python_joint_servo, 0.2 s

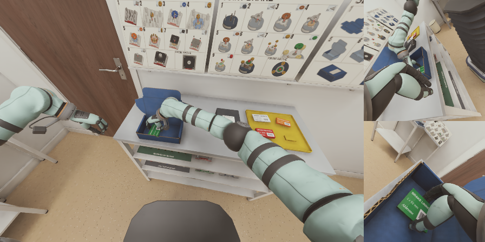R joints 72 5 -62 52 91 -59 -9, 515 146 15, 0 0 -100, 25 97 0, 54, tips 13 5 105, 17 72 105, 4 72 105. L joints 23 77 -13 104 136 -89 -29, 410 341 137, 0 0 -100, -22 98 0, 2, tips 13 -32 104, 18 -47 106, 3 -47 105. Torso joints 285. Base. Head 0 45. Camera 117 3 550, 65 0 -76, 0 -100 0
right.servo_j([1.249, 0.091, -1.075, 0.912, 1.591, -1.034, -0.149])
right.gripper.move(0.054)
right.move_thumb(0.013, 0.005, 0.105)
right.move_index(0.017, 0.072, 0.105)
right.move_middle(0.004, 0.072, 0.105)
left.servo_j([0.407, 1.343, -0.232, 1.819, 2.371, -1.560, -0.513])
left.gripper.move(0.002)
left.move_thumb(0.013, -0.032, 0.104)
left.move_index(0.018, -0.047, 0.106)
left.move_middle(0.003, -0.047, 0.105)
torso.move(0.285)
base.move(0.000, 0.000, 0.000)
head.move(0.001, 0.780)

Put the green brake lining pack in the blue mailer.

right.servo_j([1.249, 0.089, -1.076, 0.908, 1.592, -1.035, -0.150])
right.gripper.move(0.056)
right.move_index(0.017, 0.073, 0.105)
right.move_middle(0.004, 0.074, 0.105)
left.servo_j([0.408, 1.343, -0.233, 1.819, 2.371, -1.561, -0.513])
left.move_thumb(0.013, -0.032, 0.105)
